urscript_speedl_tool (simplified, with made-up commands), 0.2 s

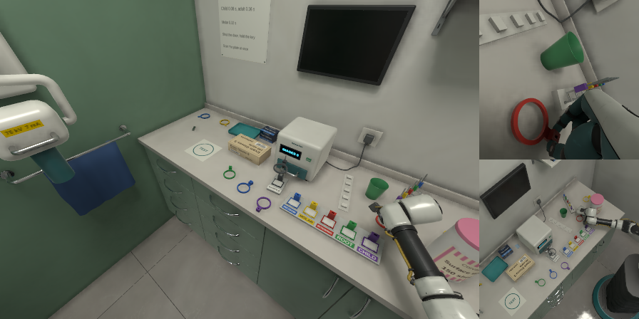R 587 628 391, 33 93 -14, 40 -1 92, 5, tips 15 32 124, 16 57 126, 6 45 63, -10 43 56, -22 42 51. Base. Camera 669, 0 64 77, 100 0 0

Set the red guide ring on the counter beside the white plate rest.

speedl(in_tool([0.161, 0.057, -0.034, -0.10, 0.06, -0.20]), a=5)
rq_move(255)
set_thumb([0.000, 0.000, 0.000])
set_index([0.000, 0.000, 0.000])
set_middle([0.000, 0.000, 0.000])
set_ring([0.000, 0.000, 0.000])
set_little([0.000, 0.000, 0.000])
set_base([0.000, 0.000, 0.00])
